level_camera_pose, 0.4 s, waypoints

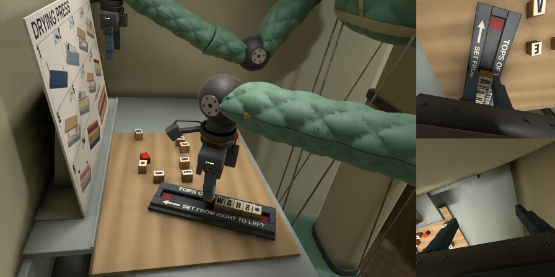R -276 272 958, 0 100 0, -9 0 100, 110. L 48 410 483, 0 100 0, 21 0 98, 25. Camera 487, 6 51 86, 99 -11 0
R431568490500600500491500600110 L512602371500600500521500598025

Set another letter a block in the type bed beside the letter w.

L513608371500600501521499598001
